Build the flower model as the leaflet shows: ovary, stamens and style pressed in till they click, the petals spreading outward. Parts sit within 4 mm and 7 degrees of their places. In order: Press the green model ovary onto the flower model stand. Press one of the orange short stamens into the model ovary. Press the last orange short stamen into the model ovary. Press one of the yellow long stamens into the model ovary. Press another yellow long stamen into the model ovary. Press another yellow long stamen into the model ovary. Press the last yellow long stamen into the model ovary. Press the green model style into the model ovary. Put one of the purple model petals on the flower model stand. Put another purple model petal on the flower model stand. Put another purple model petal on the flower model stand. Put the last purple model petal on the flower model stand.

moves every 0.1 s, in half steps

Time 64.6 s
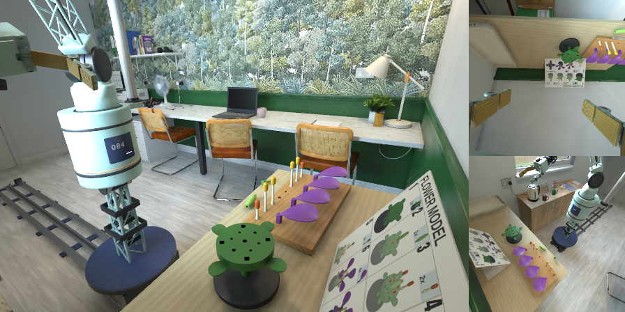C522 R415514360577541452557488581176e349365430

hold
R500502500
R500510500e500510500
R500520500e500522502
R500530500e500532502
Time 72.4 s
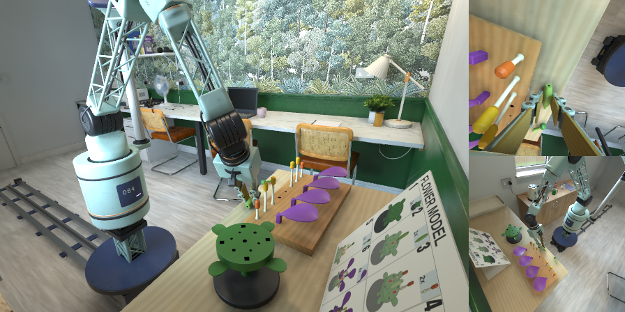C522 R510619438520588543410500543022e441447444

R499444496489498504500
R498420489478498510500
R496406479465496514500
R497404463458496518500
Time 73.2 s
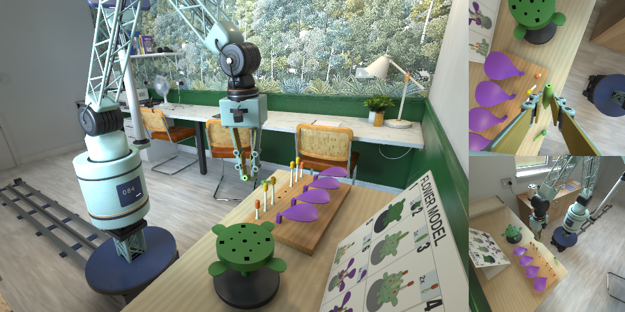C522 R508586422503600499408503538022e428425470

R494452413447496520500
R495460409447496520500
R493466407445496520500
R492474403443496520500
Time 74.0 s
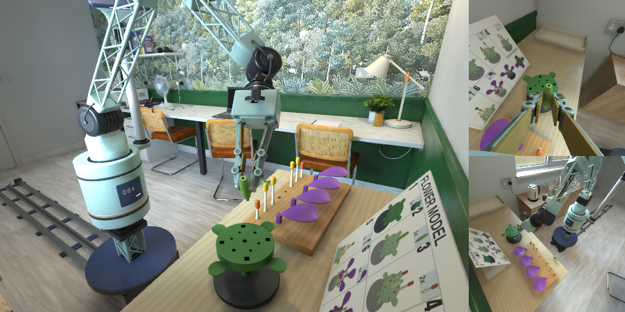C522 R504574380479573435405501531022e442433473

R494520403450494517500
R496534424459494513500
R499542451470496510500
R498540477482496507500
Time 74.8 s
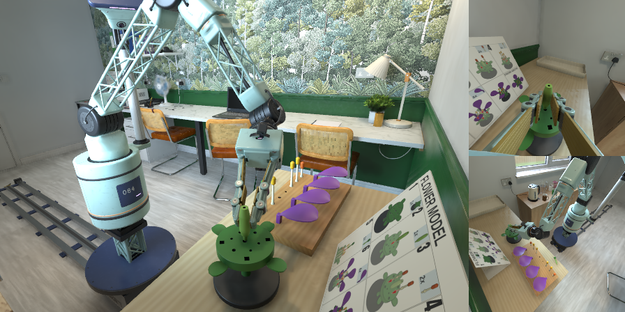C522 R503584362476547415404500528022e459451465

hold
hold
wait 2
R498502500498500502500
R498502502496500501500
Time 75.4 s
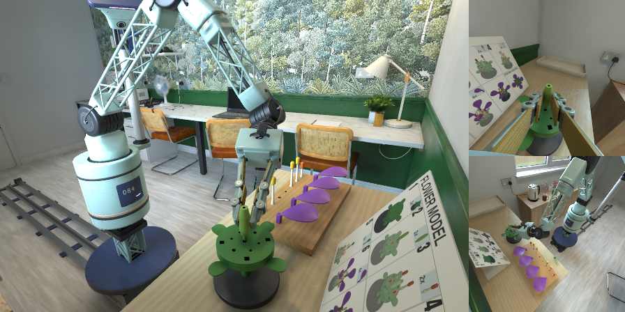C522 R503584362475547415404500528022e459451465

R500504502
R500504502
R500510500
R500512500
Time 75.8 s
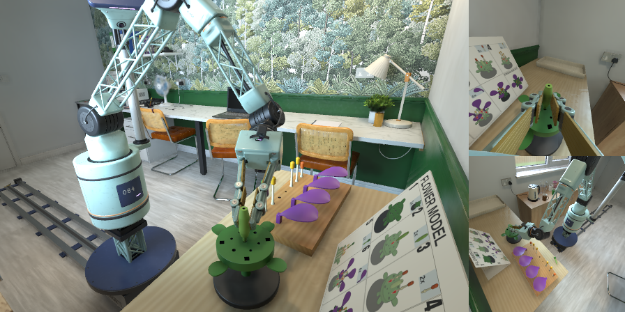C522 R503585363475546414404500528022e460452465

R500510500
hold
hold
hold
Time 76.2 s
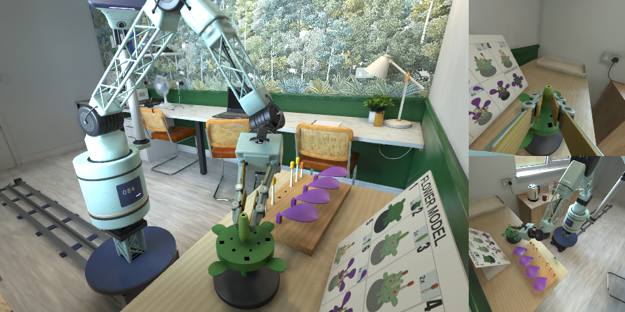C522 R503586363475545414404500528022e460453465

R500506500
R500514500
R500518500
R500516500
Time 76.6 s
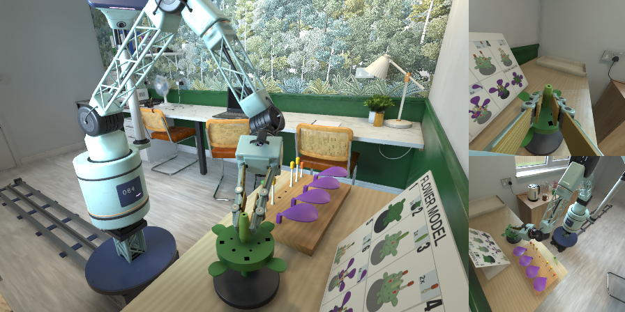C522 R503589363475545414404500528022e462455465

R500514500
R500510500
R500506500
hold
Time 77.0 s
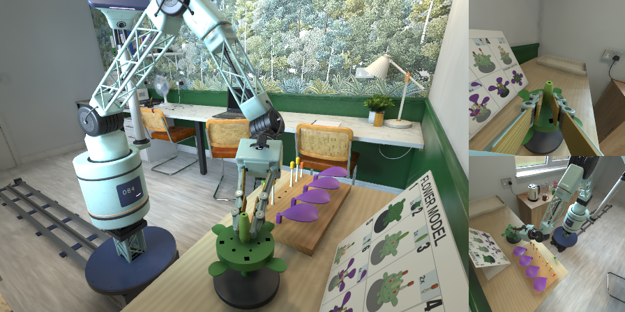C522 R503591363475545414404500528022e463456464

R500494500
R500486500
hold
hold
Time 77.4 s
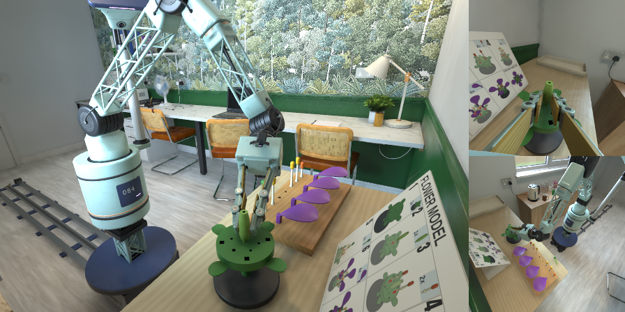C522 R503589363475546414404500528022e462455465

hold
hold
R500498500500500500510
R500498500500500500507
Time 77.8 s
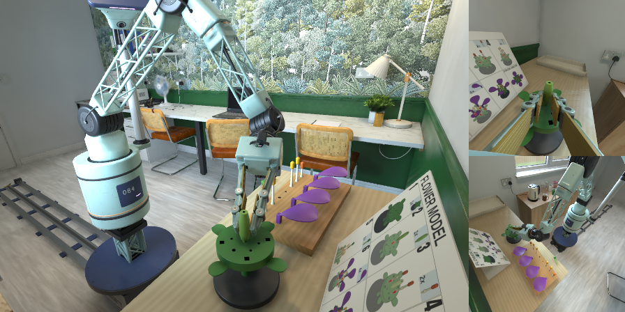C522 R503589363475546414404500528023e462455465

hold
hold
R500498500
R500482500
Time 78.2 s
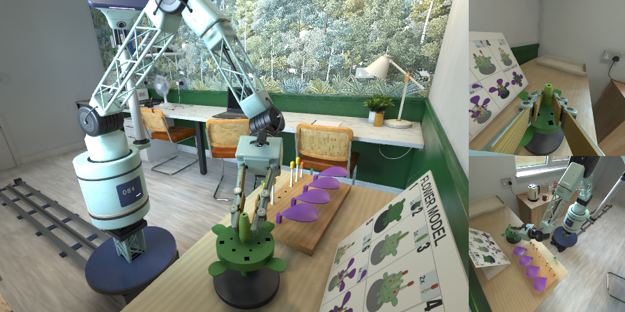C522 R503589363475546414404500528030e461455465

R500464500
R498456500
R500458500
R500456500
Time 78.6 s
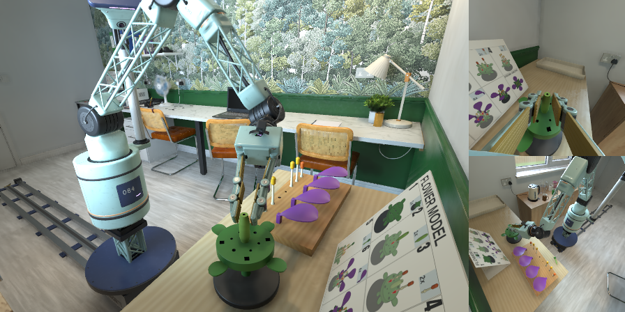C522 R503580363476546415404500528030e457449466

R500456500
R500460498
R500466498
R500480500
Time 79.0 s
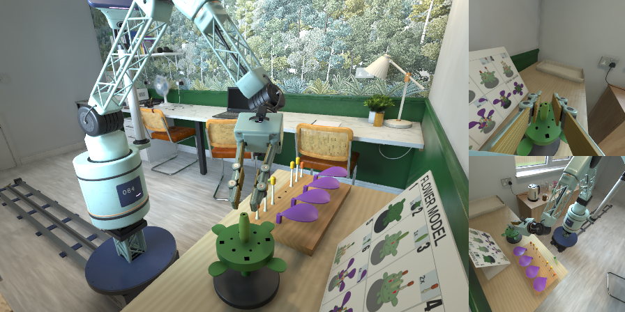C522 R503572363476546415404500528030e453444468

R500494500
hold
hold
R502500500500500500471
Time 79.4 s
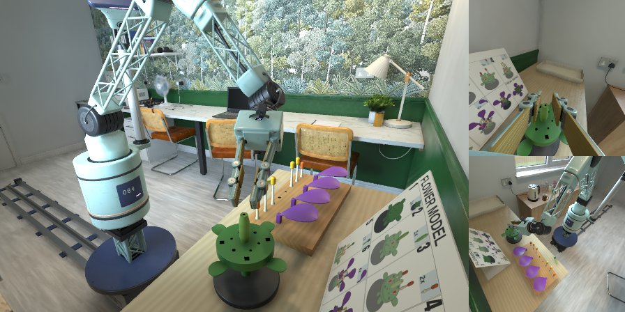C522 R503571363475546415404500528030e453444469

hold
R500500500
hold
hold
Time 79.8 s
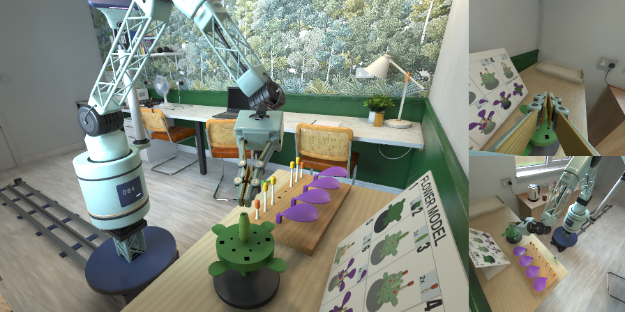C522 R503571363475546415404500528000e453444469

hold
R498500498
R498500491
R498502491
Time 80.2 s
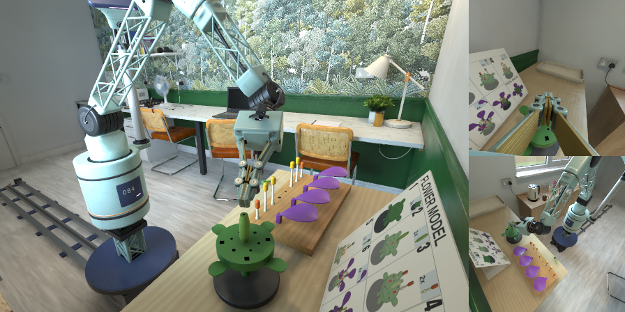C522 R503571362475546415404500528000e453444468

R499510496
R500518500
R500524498
R500524500
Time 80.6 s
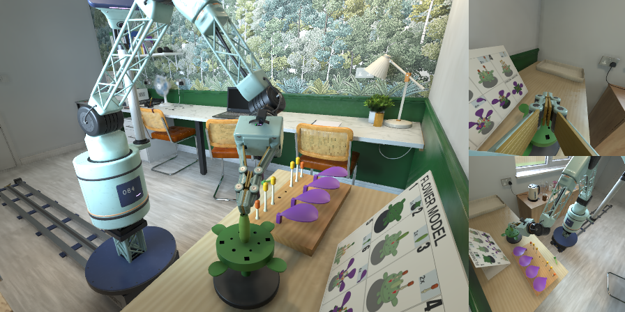C522 R503575361475546415404500528000e454446467

R500518500
R500518502
R498522498
R498516500
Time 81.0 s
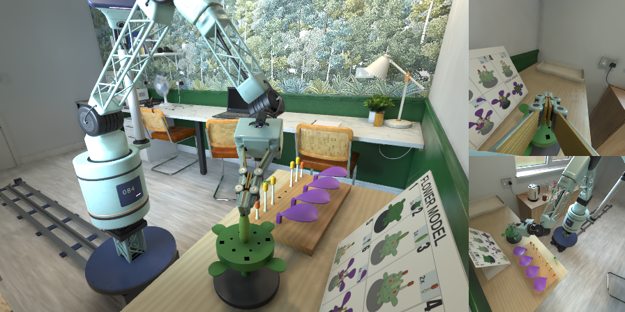C522 R503575361475544414404501528000e456447467

R498506500
R498498500
R498492500
R500490500
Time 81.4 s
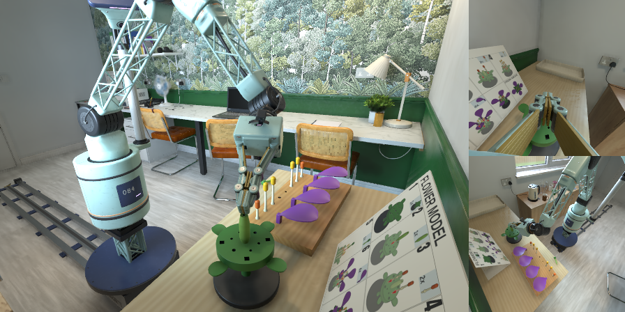C522 R503574361475546415404500528000e454446467

hold
R500498500
hold
hold
R500500500500500500510
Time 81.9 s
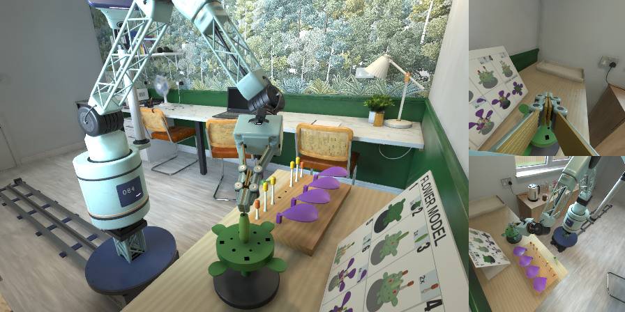C522 R503573361475546415404500528000e454445467

R500500500500500500507
hold
hold
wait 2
R505476515500500500524
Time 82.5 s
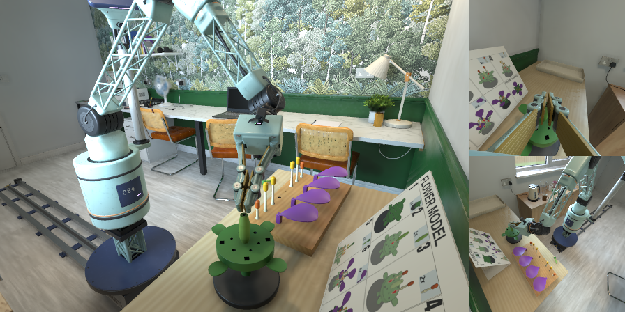C522 R503573361475546415404500528004e454445467

R509454530502498502500
R509452538515496509500
R507474538532492516500
R503490537541488518500
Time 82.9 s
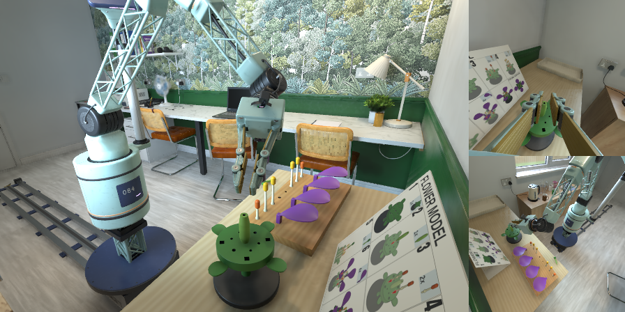C522 R504565369475553419403491524027e448438472

R503500539544484516500
R503508535544480514500
R503512535544478513500
R502514533543476510500
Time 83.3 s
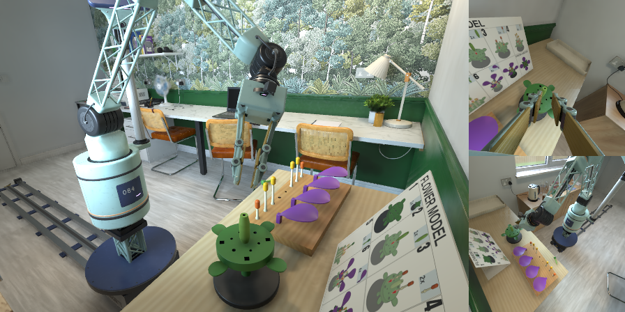C522 R505566377478572435403474504028e440432473

R504514533542474506500
R502516531542470504500
R503518529540468502500
R501518527537468497500
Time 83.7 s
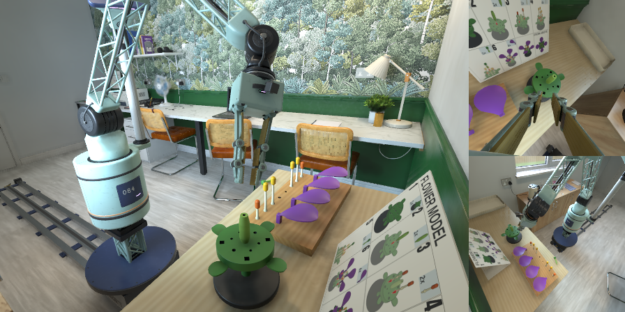C522 R506570384486587453407472476028e433428470

R503518529536468495500
R501516527532466494500
R503518527530466491500
R501518525527466489500
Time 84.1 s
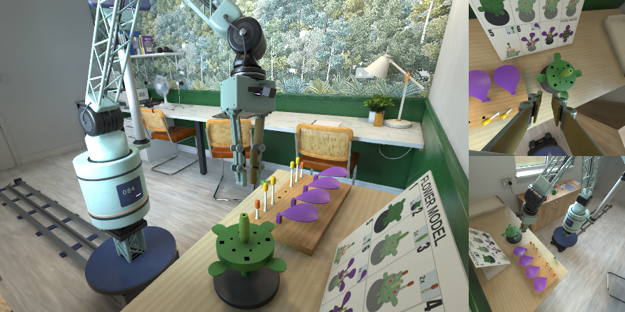C522 R506573390498596471416483449028e427425467

R502518523523466486500
R501520525521466486500
R503520525519466485500
R501520525515466485500
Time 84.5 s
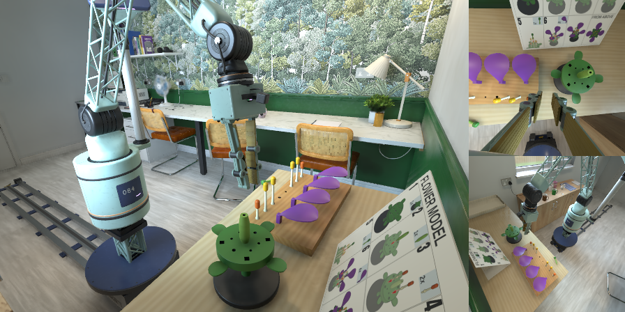C522 R507578396511598486431498428028e421423464

R501520525512466482500
R502520523510468481500
R502522521505470483500
R502524523503470484500
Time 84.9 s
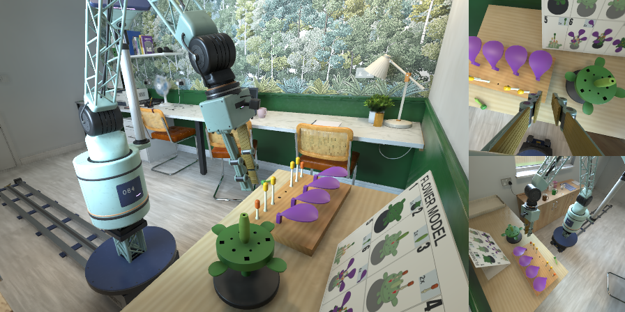C522 R507582401525597495451508413028e417422461

R502526523501470486500
R502526521497472485500
R502528523494472487500
R502530521492472488500
